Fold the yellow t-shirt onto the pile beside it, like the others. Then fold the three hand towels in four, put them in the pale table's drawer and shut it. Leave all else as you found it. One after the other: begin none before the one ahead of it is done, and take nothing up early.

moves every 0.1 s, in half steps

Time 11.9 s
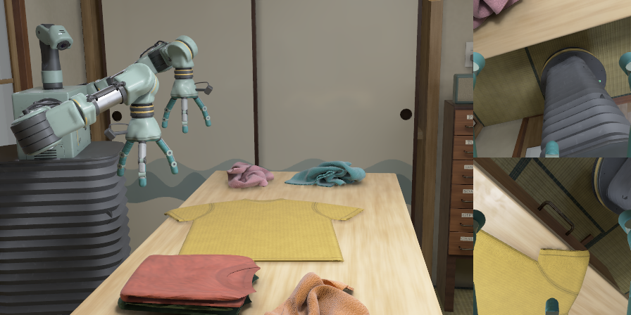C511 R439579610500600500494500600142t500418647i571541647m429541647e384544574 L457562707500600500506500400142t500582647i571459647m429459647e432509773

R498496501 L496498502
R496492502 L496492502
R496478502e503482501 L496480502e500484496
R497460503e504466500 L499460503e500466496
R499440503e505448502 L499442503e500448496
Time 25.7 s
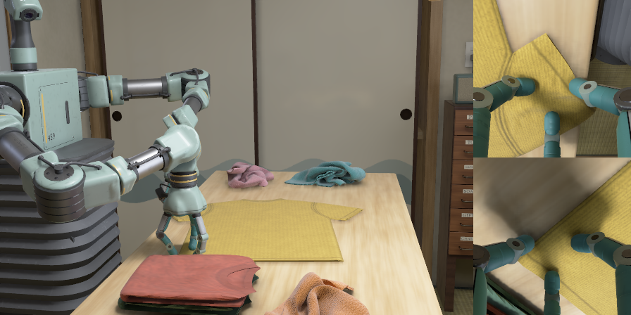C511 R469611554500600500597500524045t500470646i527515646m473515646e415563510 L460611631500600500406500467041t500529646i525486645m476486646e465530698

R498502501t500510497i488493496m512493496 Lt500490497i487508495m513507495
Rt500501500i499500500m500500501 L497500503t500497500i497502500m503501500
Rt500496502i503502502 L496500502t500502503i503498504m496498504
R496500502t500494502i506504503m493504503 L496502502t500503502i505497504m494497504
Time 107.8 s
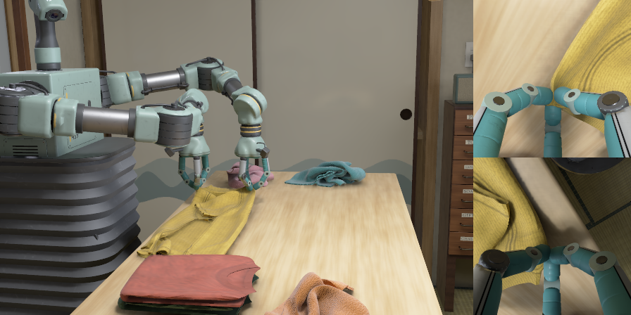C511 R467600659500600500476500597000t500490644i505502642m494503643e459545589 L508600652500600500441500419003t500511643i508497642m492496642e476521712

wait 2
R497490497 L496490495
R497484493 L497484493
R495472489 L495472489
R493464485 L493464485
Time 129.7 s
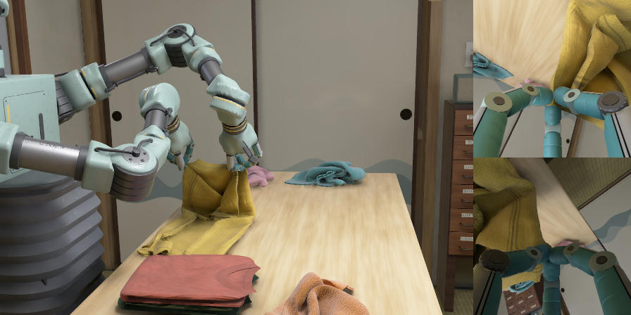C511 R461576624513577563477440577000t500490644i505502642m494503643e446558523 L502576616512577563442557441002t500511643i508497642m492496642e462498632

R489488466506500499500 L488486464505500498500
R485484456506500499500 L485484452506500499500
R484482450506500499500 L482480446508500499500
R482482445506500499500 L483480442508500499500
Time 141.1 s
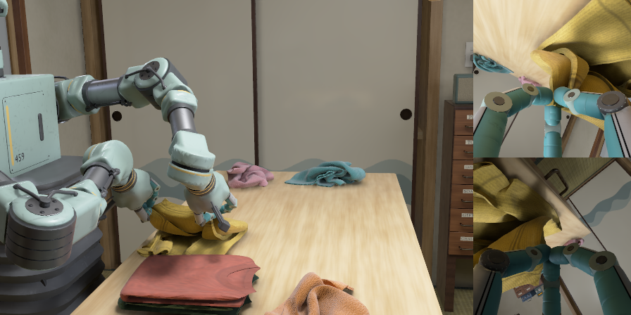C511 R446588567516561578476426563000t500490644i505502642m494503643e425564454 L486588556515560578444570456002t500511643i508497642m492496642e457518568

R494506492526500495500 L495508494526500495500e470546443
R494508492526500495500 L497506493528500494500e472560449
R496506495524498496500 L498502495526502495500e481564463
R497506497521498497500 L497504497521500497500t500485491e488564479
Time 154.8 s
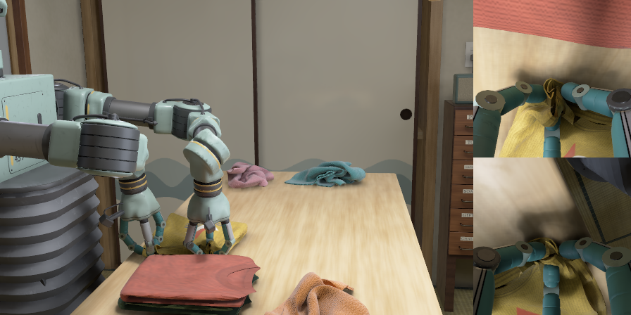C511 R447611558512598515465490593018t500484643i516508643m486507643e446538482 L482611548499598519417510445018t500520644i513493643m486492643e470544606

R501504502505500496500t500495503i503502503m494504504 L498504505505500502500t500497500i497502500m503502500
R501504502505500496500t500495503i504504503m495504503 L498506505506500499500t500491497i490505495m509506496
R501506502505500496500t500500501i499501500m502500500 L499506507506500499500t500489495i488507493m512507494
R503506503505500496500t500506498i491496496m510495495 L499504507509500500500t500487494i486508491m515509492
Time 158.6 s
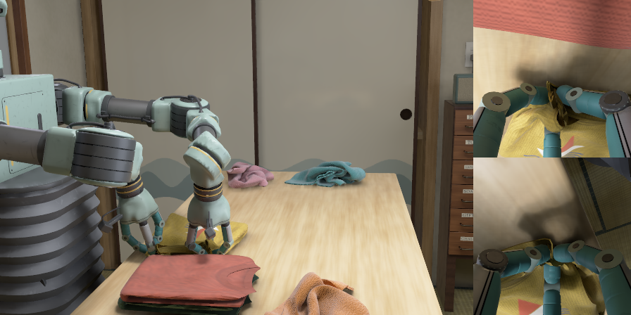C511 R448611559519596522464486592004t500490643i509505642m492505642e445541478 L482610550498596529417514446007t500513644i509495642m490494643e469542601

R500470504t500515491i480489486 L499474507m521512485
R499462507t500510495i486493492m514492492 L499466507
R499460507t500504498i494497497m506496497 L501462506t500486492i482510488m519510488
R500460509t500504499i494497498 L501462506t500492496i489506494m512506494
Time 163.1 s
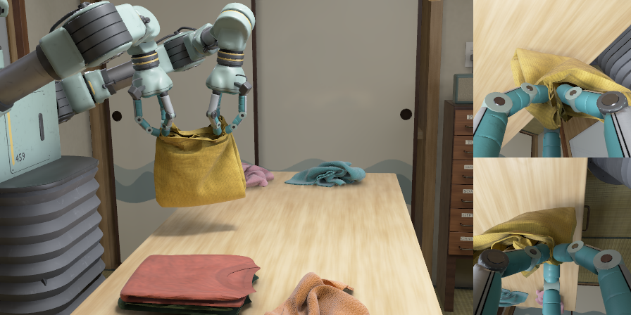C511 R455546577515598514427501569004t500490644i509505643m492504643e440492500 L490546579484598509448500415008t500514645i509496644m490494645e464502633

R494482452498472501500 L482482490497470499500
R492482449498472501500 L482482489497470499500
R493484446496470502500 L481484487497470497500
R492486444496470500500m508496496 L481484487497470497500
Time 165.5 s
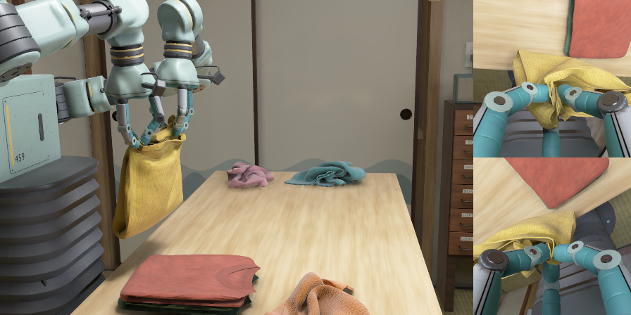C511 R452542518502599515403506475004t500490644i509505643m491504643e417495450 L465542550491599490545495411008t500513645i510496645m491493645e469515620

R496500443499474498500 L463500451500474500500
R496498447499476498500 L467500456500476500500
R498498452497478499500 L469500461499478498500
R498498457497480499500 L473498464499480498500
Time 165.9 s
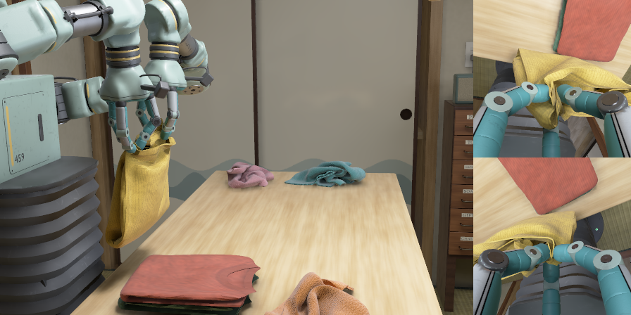C511 R451543509501599515408507462004t500490644i508505643m491504643e412496444 L459542543493599489557495418008t500513645i510497645m491493645e469515612

R498498461497482499500 L474498468497480499500
R498498466499482498500 L477498473498482501500
R498498470499484498500 L479498477500484500500
R497498475499486498500 L483498481500488500500
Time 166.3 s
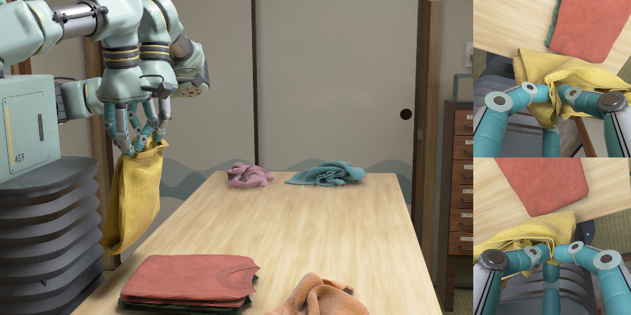C511 R451543503500599515412507452004t500490644i508505643m491504643e408497441 L456542538494599488565495425008t500513645i510497645m491493645e469516607

R497498479500490500500 L484498483499490498500
R496498482500492500500 L486498489500492500500
R499498487500494500500 L490498492500492500500
R499498492 L494498496
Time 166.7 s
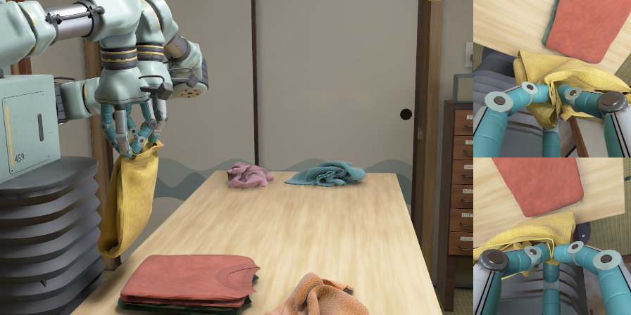C511 R451543500500599515415507448004t500490644i508505643m491504643e406498439 L454543535495599488569495428008t500513645i510497645m491493645e469517603

hold
R498496501498498501500 L496498502
R497496503
hold
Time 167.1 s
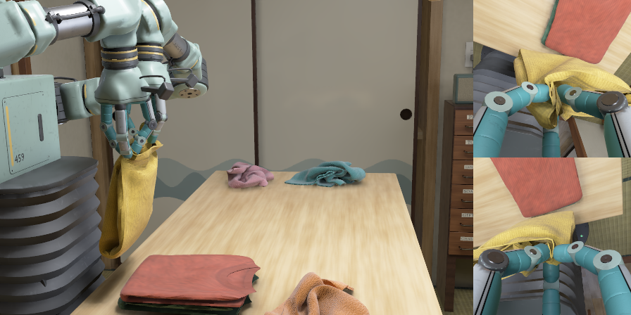C511 R451543499499599514415507448004t500490644i508505643m491504643e406497439 L454543535495599488570495428008t500513645i510497645m491493645e469517603

hold
hold
hold
R498496505
L498498505
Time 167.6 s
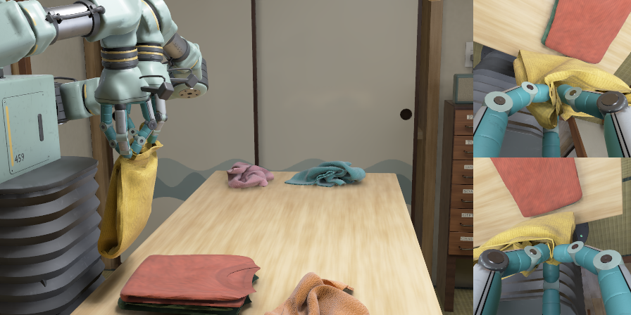C511 R451543499499599514415507447004t500490644i508505643m491504643e406497439 L454543535495599488570495428008t500513645i510497645m491493645e469517603

hold
hold
R497498503
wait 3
R500498500 L499498498
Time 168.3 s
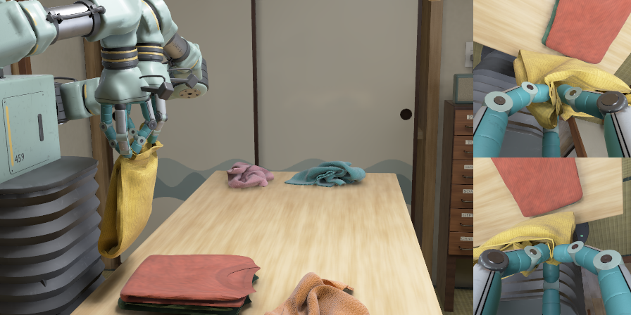C511 R451543499499599514415507447004t500490644i508505643m491504643e406497439 L454543535495599488570495428008t500513645i510497645m491493645e469517603

R500500496 L500500496
R500502491 L501502488
R500504485500502500500 L504504485499502498500
R502506479 L505506478
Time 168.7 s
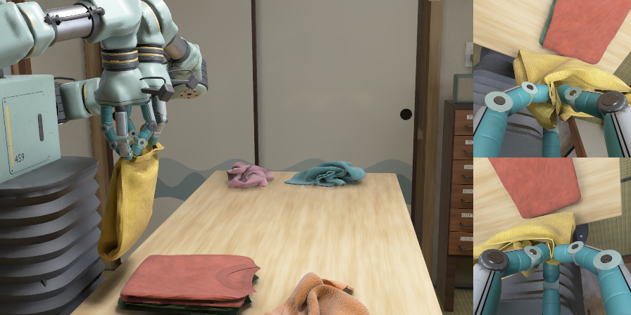C511 R451543498499599514415507448004t500490644i508505643m491504643e405498439 L454543533495599488569494428008t500513645i510497645m491493645e468517602

R503508472 L506508473
R505510467500502500500 L507510466
R506512464500504500500 L508512464498502501500
R507514466 L509512467498504501500
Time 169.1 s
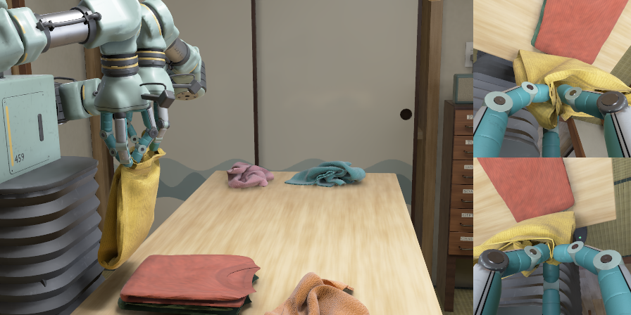C511 R452546492499599515414507449004t500490644i508505643m491504643e403500436 L456546527495599487569494427008t500513645i510497645m491493645e468517598

R507514473 L512514473
R510516482497502499500 L513516481499502498500
R513518490 L516520491
R516524497 L516524497
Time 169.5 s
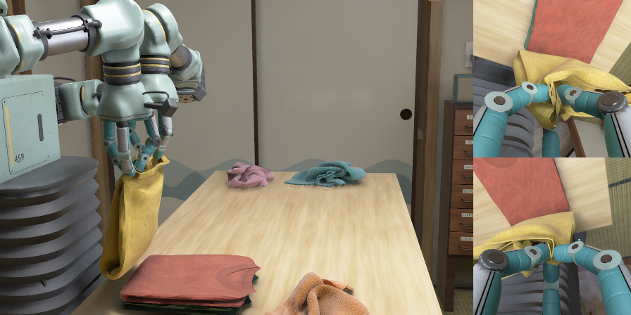C511 R454549488500599514414507450004t500490644i508505643m491504643e402502435 L458549523495599487567494426008t500513645i510497645m491493645e467519595

R518528501 L517528499
R519532503 L518532501
R521534502 L520534500
R522532501 L521532502
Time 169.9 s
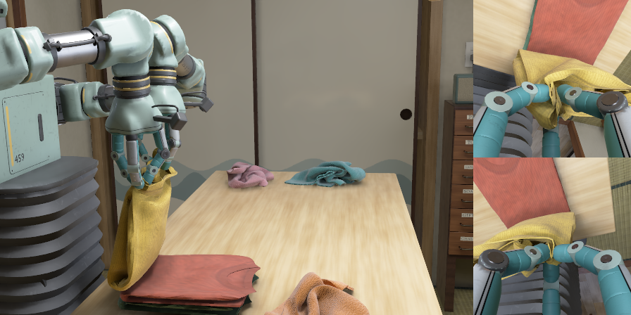C511 R458555488500599514414506450004t500490644i508505643m491504643e404504435 L462555523496599487567493426008t500513645i510497645m491493645e468522595

R522530501500500500500 L522528501
R524524500503500501500 L525526502498502501500
R527522501 L527524501
R529520500 L529522502499500503500
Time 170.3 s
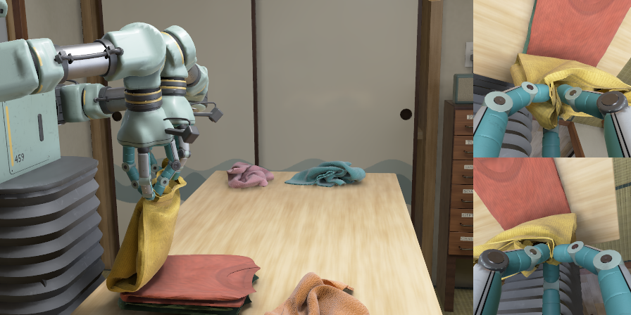C511 R462559488499599515413507450004t500490644i508505643m491504643e407507436 L466559523495599487567493426008t500513645i510497645m491493645e469526596

R530520499 L531520501
R530520499500500500500 L531520501
R533520500501500502500 L531518501
R533518500 L533518500
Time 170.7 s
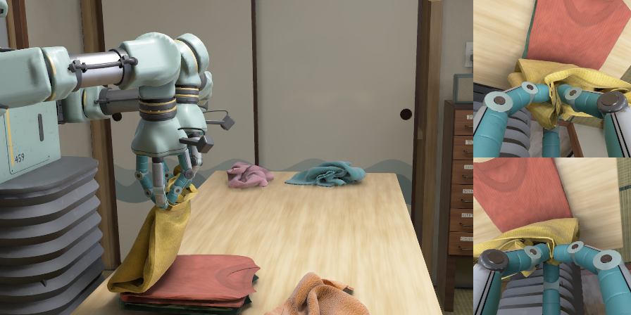C511 R468563487498599515413506450004t500490644i508505643m491504643e411509438 L472563522494599487567494426007t500513645i510497645m491493645e469527596

R533518500 L533518500498500501500
R531516501 L531516501
R527516501 L527514501499500503500
R522512501500500500500 L522512501
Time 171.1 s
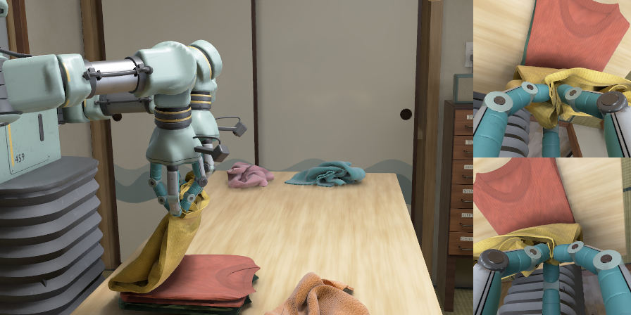C511 R473566487498599515413506450004t500490644i508505643m491504643e414510440 L477566522493599486567495426007t500513645i510497645m491493645e469529596

R518510501 L518510501
R514506502 L513508501
R510504502 L510504502
R505502502 L505502502
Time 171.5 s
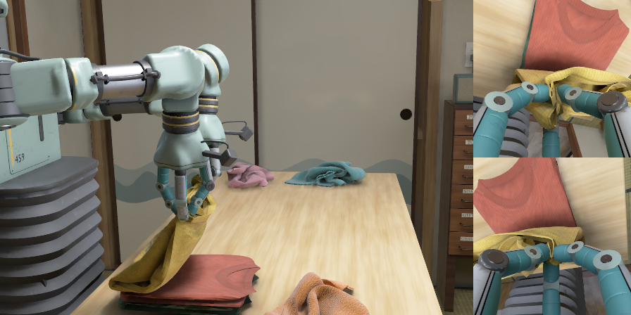C511 R476568487497599516413506450004t500490644i508505643m491504643e417511441 L480568522492599486567495426007t500513645i510497645m491493645e469529596

hold
hold
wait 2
R497496503499500503500
hold
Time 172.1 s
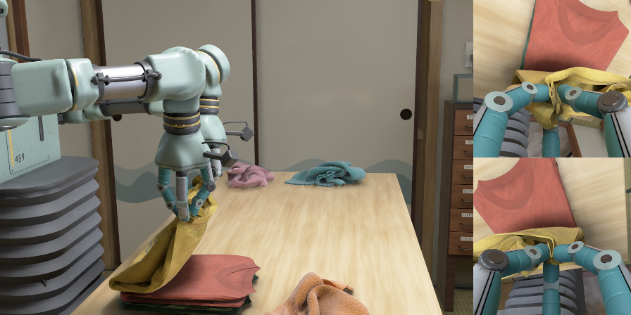C511 R476568486497599516413505450004t500490644i508505643m491504643e417512442 L480568522493599486567495426007t500513645i510497645m491493645e469530596

hold
R501500502 L502500504
R503504503 L503504503
R507508501 L507508501
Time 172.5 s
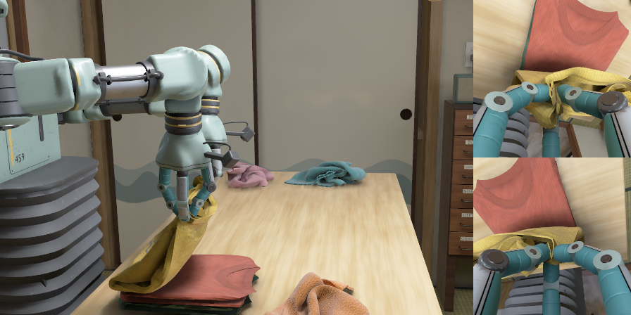C511 R477569486496599515413504450004t500490644i508505643m491504643e417511442 L481568522493599486567495426007t500513645i510497645m491493645e469530596

R512512501 L512512501
R515516500 L516516502501502502500
R520520500 L519520503
R522522501 L522524501
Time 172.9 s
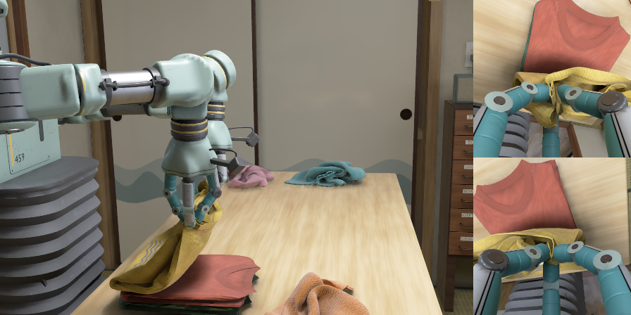C511 R479571486496599515413504450004t500490644i508505643m491504643e419513443 L483571521492599487567496426007t500513645i510497645m491493645e469531595

R524524500498500501500 L524526500
R526526499 L524526500
R526526499 L524526500500500500500
R524526500501500502500 L524526500
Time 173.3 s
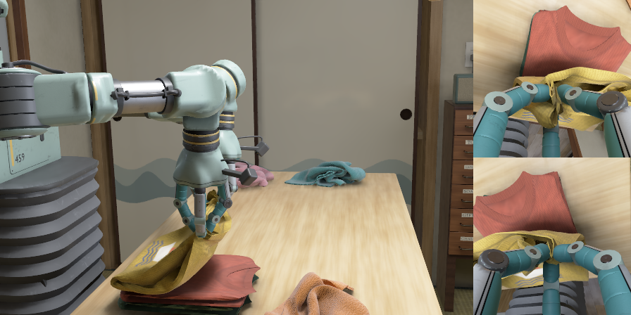C511 R484576486496599515413504450004t500490644i508505643m491504643e423515446 L488576521491599487567496426007t500513645i510497645m491493645e468533593

R522528501 L522528501
R522528499499500503500 L522528501
R520528500 L521530502500500500500
R519528503 L519530503
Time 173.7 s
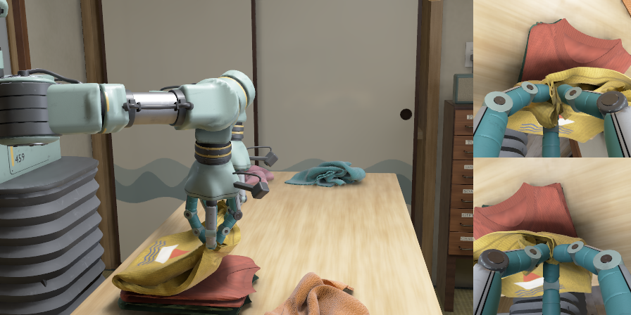C511 R488581485494599515413502450004t500490644i508505643m491504643e426518449 L492581521491599487567496426007t500513645i510497645m491493645e468535592

R516530502 L516530502501500502500
R514532502500502500500 L516532502
R514534502501502502500 L514532502e494522476
R512532501 L514534502501502502500e491526475
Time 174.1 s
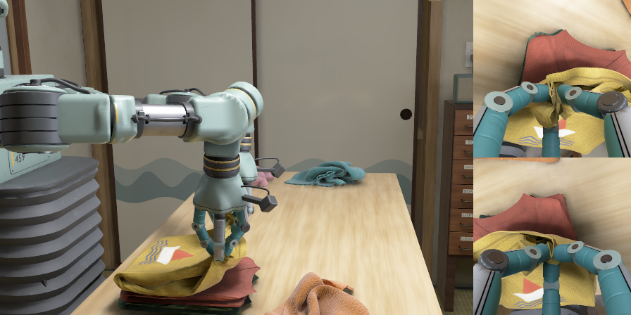C511 R491587485494599515413502451004t500490644i508505643m491504643e428522451 L495587520490599488567498426007t500513645i510497645m491493645e467538590

R512532503499500503500 L512532503e492524477
R510534502 L512536503e492522477
R511534504499500503500 L510534502e494518481
R510534502 L511532504499500503500
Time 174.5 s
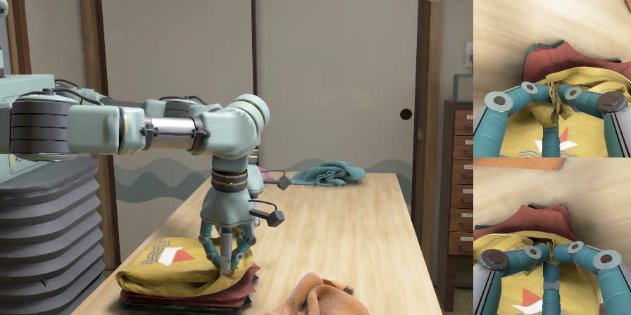C511 R493592485492599515413501451004t500490644i508505643m491504643e431525453 L497592520489599488566498425007t500513645i510497645m491493645e466541587

R508532503 L509532505
R508528503 L508526503
R505522502500502500500 L508522503500502500500
R505516502 L505516502
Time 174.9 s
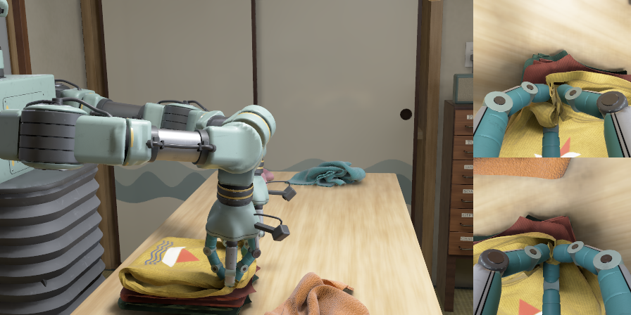C511 R495598485491599515413500451004t500490644i508505643m491504643e433529455 L499598520488598488566499425008t500513645i510497645m491493645e465543585

R503510501 L503514503
R501506502 Lt500489495i486506492m512509493
Lt500487493i483507490m515510490
Rt500508497i492495496m510496495 Lt500485491i480509487m517512488
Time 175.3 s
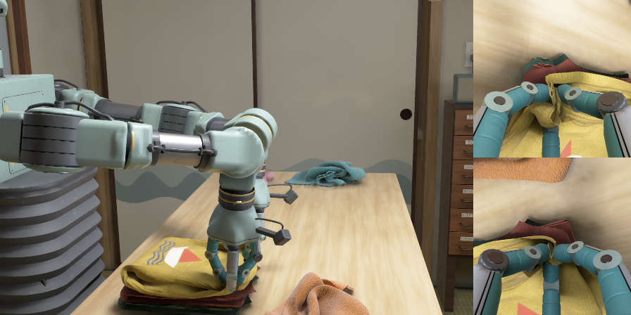C511 R495600485492598515412500452004t500490644i508505643m491504643e433530456 L500599520487598488565499424007t500513645i510497645m491493644e465544584

Rt500510495i489494493m512494492 Lt500483490i478510485m520513486
Rt500512493i486492491m515492490 Lt500481489i476512483m522515484
Rt500514492i483490489m518490488 Lt500480488i475512481m523515482
Rt500516491i481489487m521489486
R499498503t500518489i479487484m523488483
R499496503 L500502504
R499492503t500518489m523487483 L500498504
R498488501 L500496504
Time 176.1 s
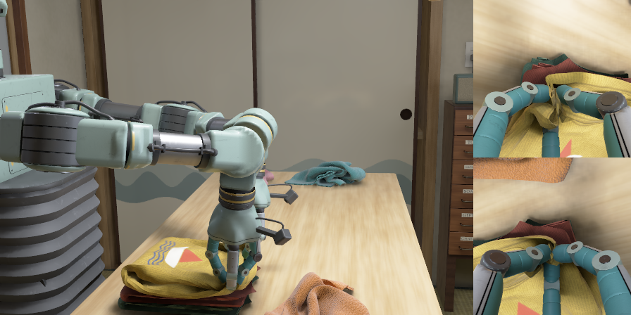C511 R495599485492598515412500452003t500491644i508505643m492504644e433530456 L500599520487598488565499424006t500512645i510497644m492493644e465544584

R498488501498500501500t500514491i482489487m519489486 L500494504t500484491i478510485m519513486
R498488501t500499498i498498497m504498496 L500494504t500499497i494501495m504504496
Rt500480502i516509502m485510502 L500494504501500497500t500517501i514490501m485493502
R498492501497498499500t500477502i523514503m478514503 L502494504503498497500t500523501i521486502m478489502
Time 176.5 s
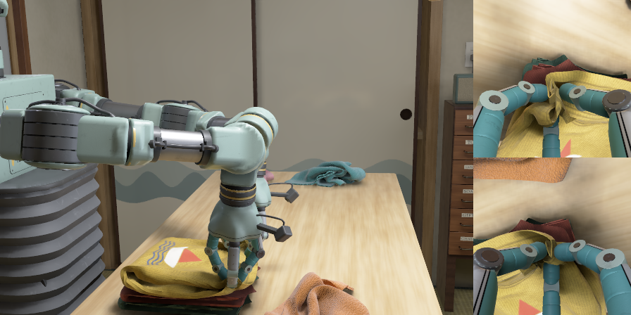C511 R496598485491599514412499452020t500480645i515508644m486508644e433528456 L500598520488599488565499424021t500522645i515492644m485491644e465543584

R498492501497498497500t500477502i523514503m477514503 L501494502505498496500t500523502i523485503m476488503
R500492500494498496500t500489501i513507502m487508502 L501494502t500511501i513492502m481490502
R502494499i504502500m495503500 L500494504503500497500t500502500i504497500m487493500
R504496500495500498500 L502496505503500497500m492496500
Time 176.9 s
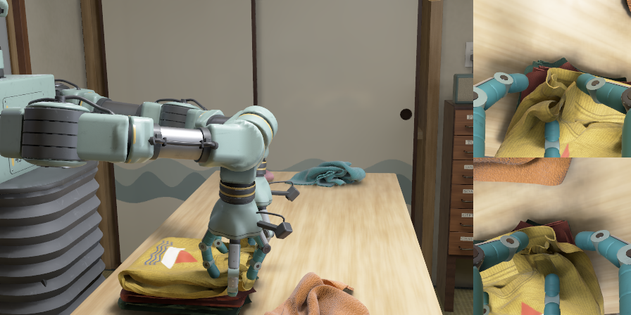C511 R496597484493599512413499451057t500464647i531518646m469518646e433528456 L501598520490599491566500425061t500537646i532482647m463479646e464542583

R504496500497500497500 L503496507505500496500i499500500m502501500
R506496499495498498500 L505496506505498496500t500496499i495503499m507504499
R505496498496498495500i500500501 L504496505t500491498i488507497m515508497
R505496498495498498500 L504496505503498497500t500485496i481511493m520511494
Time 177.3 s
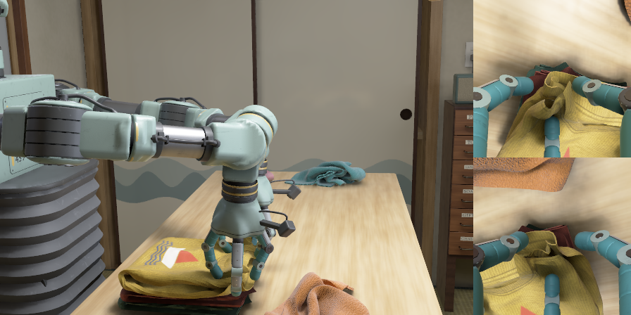C511 R497597484494599509413499450057t500464647i531518647m469518646e434527457 L503598521492599493566500425044t500530645i524486645m472484645e464541582

R506496499497500497500 L505496506502498495500t500490498i487507496m513507497
R508494499495500498500 L508496507504500494500t500495500i495503500m505503500
R508492499 L508492507i501499503m499500502
R510486498497500497500 L510486507503500497500t500500502i503499503m497499502
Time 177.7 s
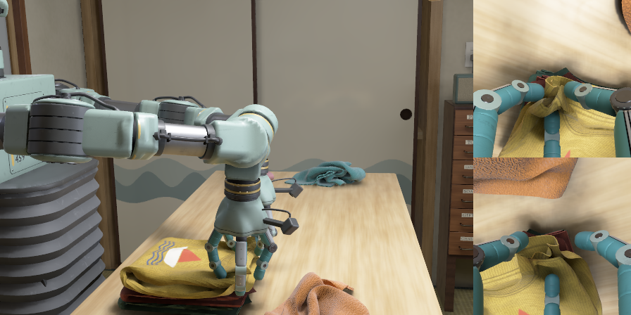C511 R499597483495600507413499450057t500464647i531518647m468518646e435527458 L504598522494600495567500425027t500523644i516490644m479488644e464540581

R509468496497500497500 L510468507i502499502
R511442495 L511442506501498497500t500501501i502499501m498499501
R506422493497504499500 L506424513502496499500m499499501
R496416491497508497500 L496418520503494497500t500511501i512493502m493495502
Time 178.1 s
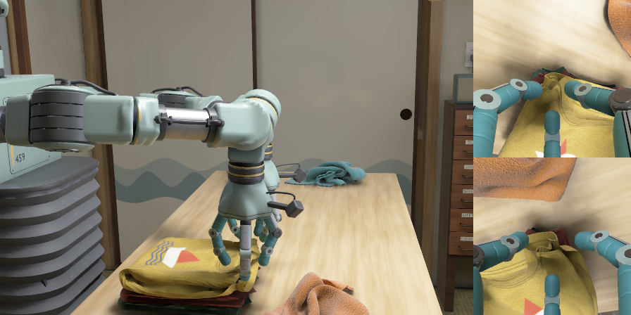C511 R501588482496600506413499451057t500464647i531518647m469518646e435522460 L507589522495600496568500426031t500524646i518489645m477487645e463535579

R483422486495512498500 L485422531505490496500t500513501i513492501m491495501
R474426481494514496500 L475426538505488496500i511494501
R470432478495514498500 L471430542505488496500
R470436476495512498500 L469438543504490498500t500501500
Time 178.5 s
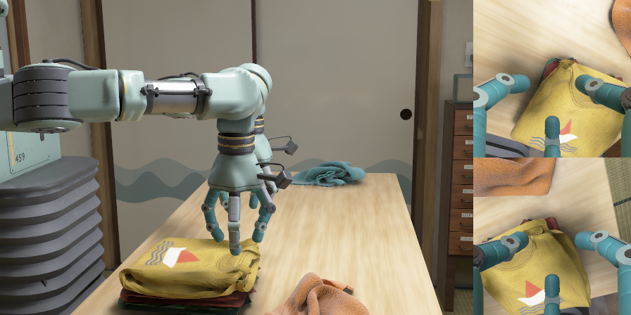C511 R498576478498600503409500458056t500464647i531518647m469518646e431514456 L504577528499600498572500431055t500536646i531483646m469482646e466528587

R470444478495512498500 L472446539504492498500
R474452481495510498500 L475454533504492498500
R479462488496508500500 L481462526
R485470491497506499500 L485470520502496499500
